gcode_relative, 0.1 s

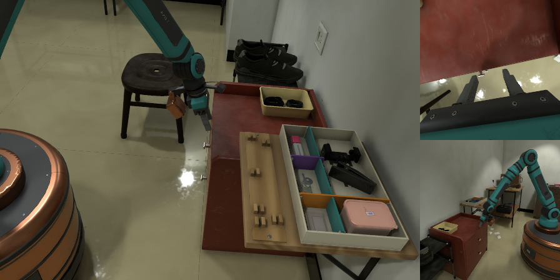R 712 331 500, 35 -1 -94, -1 -100 0, 55. Base. Camera 691 -646 1209, 3 78 -63, 100 3 8

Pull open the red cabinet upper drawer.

G91 G1 X-5.2 Y11.2 Z-19.0
